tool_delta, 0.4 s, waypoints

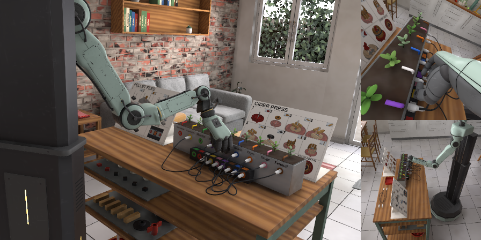R 207 521 1364, 8 96 26, 57 17 -80, 12, tips 22 34 128, 23 79 130, 8 52 89, -13 48 79. Base. Camera 1468, 2 28 96, 100 -5 0

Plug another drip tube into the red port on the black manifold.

R425482387494490449501t500500500i500500500m500500500r500501500 B500500500
